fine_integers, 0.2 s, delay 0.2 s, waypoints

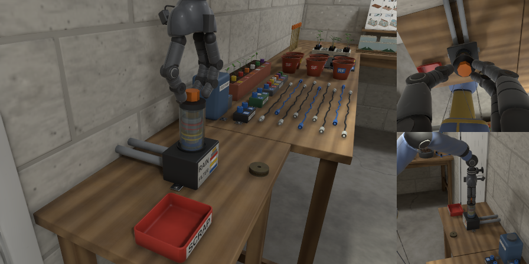R 697 56 213, 1 0 -100, 1 -100 0, 38, tips 0 -31 177, 15 29 178, -15 29 178. Camera 272 492 398, 61 -67 -42, -73 -68 2
69685,5567,21255,31413,168,102,3766,0,-3089,17705,1517,2929,17823,-1517,2924,17782

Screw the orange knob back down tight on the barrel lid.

69506,5399,21198,28726,12738,83,3868,0,-3151,17700,1517,2916,17827,-1517,3002,17774
